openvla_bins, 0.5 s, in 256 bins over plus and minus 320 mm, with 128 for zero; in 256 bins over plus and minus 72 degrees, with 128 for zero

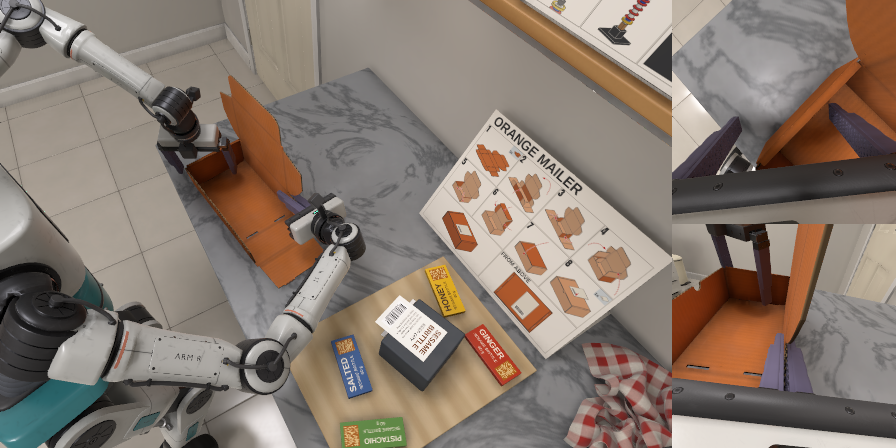R -125 -70 1087, -58 -41 70, 79 -50 36, 3. L -332 -144 1157, 1 37 93, 100 1 -1, 128. Base. Camera 1694, 0 -57 -82

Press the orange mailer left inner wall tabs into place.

128 128 128 128 128 128 0 131 121 130 154 173 177 160 128 128 128
